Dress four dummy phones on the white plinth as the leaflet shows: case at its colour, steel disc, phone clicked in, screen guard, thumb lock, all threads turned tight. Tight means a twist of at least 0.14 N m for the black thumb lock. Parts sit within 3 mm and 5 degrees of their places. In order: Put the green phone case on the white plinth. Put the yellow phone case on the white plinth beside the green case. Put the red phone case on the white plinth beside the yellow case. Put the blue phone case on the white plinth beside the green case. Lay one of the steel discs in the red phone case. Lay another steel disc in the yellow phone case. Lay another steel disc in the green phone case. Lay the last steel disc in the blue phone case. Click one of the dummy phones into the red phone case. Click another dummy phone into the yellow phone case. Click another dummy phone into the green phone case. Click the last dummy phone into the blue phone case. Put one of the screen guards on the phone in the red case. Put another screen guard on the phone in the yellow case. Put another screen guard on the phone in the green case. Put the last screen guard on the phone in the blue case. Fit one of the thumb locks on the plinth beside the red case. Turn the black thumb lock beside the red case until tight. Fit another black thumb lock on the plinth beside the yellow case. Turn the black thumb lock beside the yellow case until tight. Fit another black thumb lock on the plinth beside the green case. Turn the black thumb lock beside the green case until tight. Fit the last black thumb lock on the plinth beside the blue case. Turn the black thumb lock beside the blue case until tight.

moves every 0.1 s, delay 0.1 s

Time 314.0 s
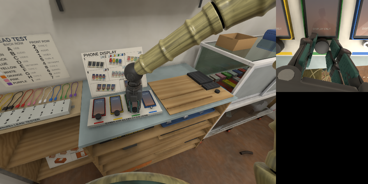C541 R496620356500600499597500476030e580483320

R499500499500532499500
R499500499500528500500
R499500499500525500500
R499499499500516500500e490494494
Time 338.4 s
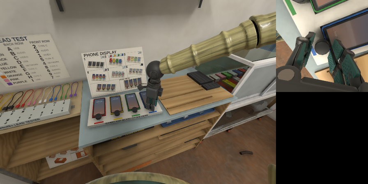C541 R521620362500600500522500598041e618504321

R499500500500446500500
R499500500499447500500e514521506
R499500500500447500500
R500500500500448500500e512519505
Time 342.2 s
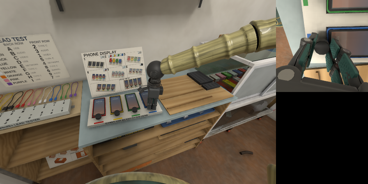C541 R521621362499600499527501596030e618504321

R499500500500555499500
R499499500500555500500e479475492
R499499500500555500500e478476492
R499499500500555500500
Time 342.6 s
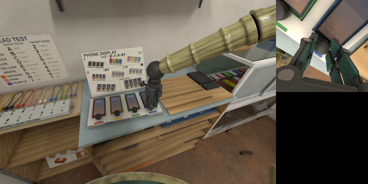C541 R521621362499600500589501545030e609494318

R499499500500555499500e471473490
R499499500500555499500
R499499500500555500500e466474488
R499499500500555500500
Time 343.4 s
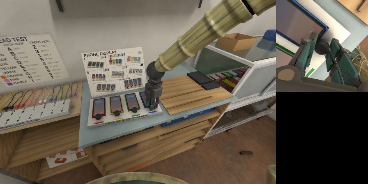C541 R521621362500600499538500408030e578472307

R499499500500545500500e463486488
R499499500500524500500
hold
hold
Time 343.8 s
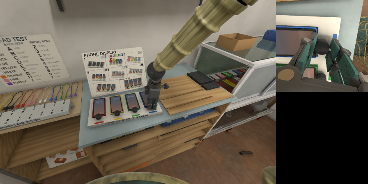C541 R521621362499600499497499400030e568468304

R498499500500499500511
hold
hold
hold
hold
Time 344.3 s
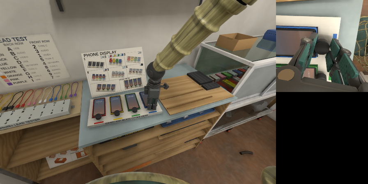C541 R521621362500600499497499400030e568468304

hold
hold
hold
R500500500500497500500
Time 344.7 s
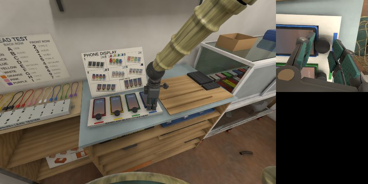C541 R521621362499600500498500400041e568468304

R500500499500480500500
R500500499500459500500e534513510
R501500500500448500500e545519514
R501500501500446500500e545522515
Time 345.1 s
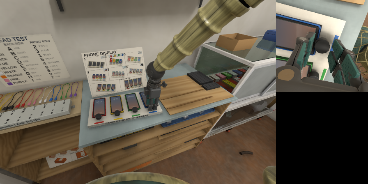C541 R521621362500600499538500407041e581473308

R500500500500447500500e542523514
R499500500500447500500e540525514
R500500500500447500500
R500501500500446500500e535527512
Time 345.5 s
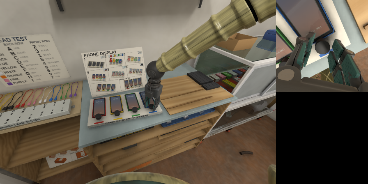C541 R521621362500600499593500463041e597483314

R500500499500446500500
R500500500500447500500e530527511
R499500500500447500500
R500501500500446500500e524527510
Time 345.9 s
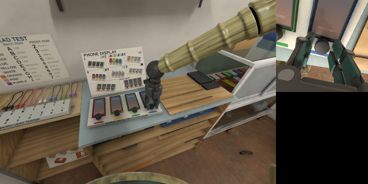C541 R521621362500600499591500541041e610495318

R500500499500446500500
R500500500500446500500e520525508
R499500500500446500500
R499501500500446500500e516523507
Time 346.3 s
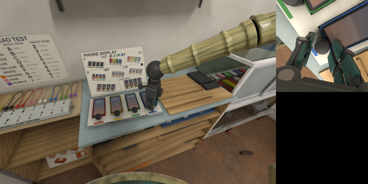C541 R521621362500600500533500594041e619505322

R500500500500447500500
R500500500500447500500e514521506
R500500499500446500500
R500500500500446500500e511518504
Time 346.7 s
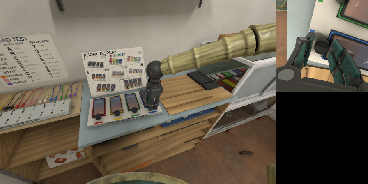C541 R521621362500600500455500590041e624514324

R499500500500446500500e510519505
R499500500499447500500
R500500500500446500500e508517504
R500500499500447500500
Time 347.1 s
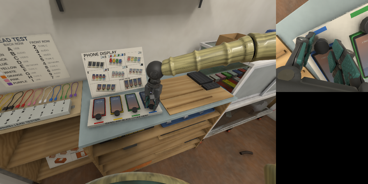C541 R521621362500600499405500530041e628521326

R500500499500447500500e507516503
R499499500500449500500
R499500500500466500500
R500500500500487500500
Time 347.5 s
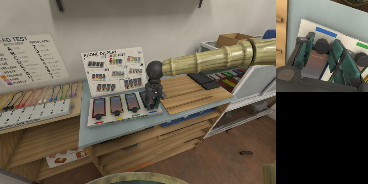C541 R521620362500600500410500456041e630526327

hold
hold
R499500500500500500484
hold
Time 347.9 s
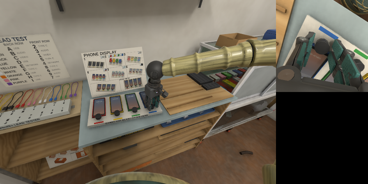C541 R521621362500600500412500452041e630526327

hold
hold
hold
hold
R500500500500522500500e499499500
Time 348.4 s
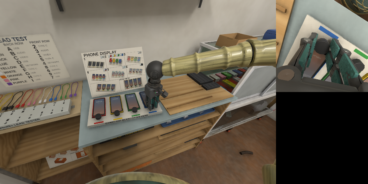C541 R521620362500600500413500451030e630526327

R500500500500543500500
R500500500500551500500e494487497
R499500499500552500500
R499500499500552500500e493485497
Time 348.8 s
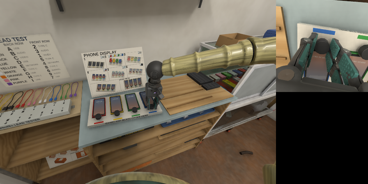C541 R521620362500600500400500510030e628521326

R499500499500552500500
R499500500500552500500e492485496
R499500500500552500500
R499500500500553500500e490483496
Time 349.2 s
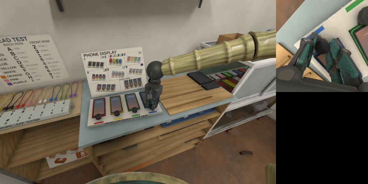C541 R521620362500600500436500577030e625514324

R499500500500554500500
R499500500500554500500e487481495
R499500500500554499500e486481495
R499500500500554499500
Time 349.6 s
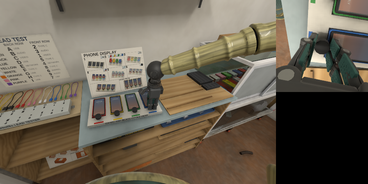C541 R521621362499600500511500599030e620506322

R499500500500555500500e482477494
R499500500500555500500
R499500500500554500500e480476492
R499500500500555500500
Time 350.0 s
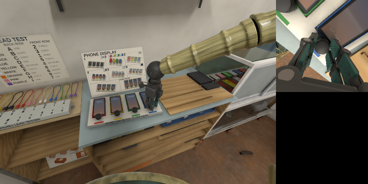C541 R521621362499600500580501560030e611496318

R499500500500555500500e474475491
R499500500500555499500
R499500500499554500500e468474490
R499500500500554500500e467476489
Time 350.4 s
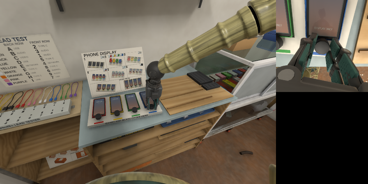C541 R521621362500600500598500482030e599484314

R499499500500554499500
R499499500500547499500e465478489
R499499500500536499500
R499499500500529500500
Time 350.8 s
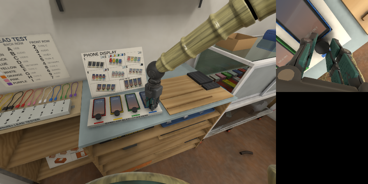C541 R521621362500600500561500421030e586476310

R499499500500527500500
R499499500500520500500e484493495
R499499500500509499500
R499499500500503500500
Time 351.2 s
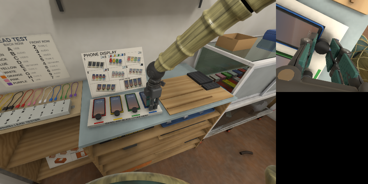C541 R521621362500600499533500406030e579472307

hold
R499499500500501500516
hold
hold
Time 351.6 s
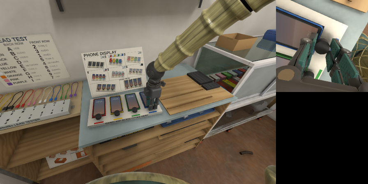C541 R521621362500600500532500405045e578472307

hold
hold
hold
R500490500
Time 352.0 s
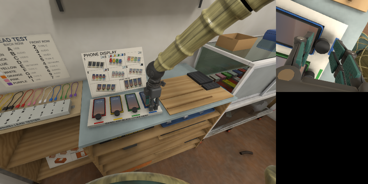C541 R521621362500600499531500405046e578472307

R500479499500500500540e512494487
R500469496500500500540
R501465492500499500540
R503461484500499500540e519485468
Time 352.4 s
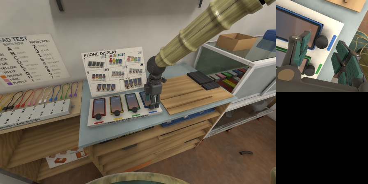C541 R521611361500600500531500405082e583468299

R506460476500500500525e523485463
R507462474e521486462
R505466476e518489466
R503474483
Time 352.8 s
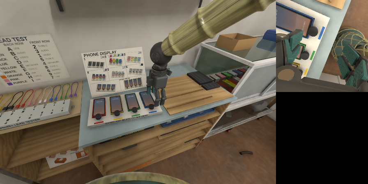C541 R523594352500600500532501405093e592462283

R502484489
R501493495
hold
hold
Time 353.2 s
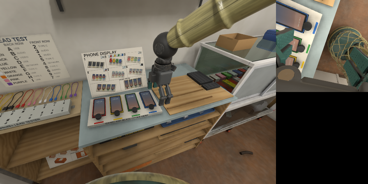C541 R524588348500600500532500405112e594460278

R500500500
hold
hold
hold
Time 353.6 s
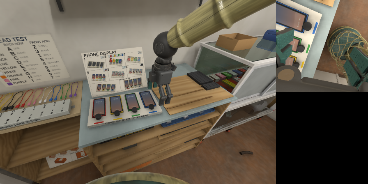C541 R524588348500600500532500405112e594461278

hold
hold
hold
hold
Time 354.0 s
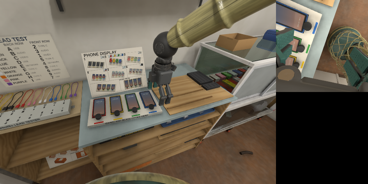C541 R524588348500600500532500405112e594461278

done
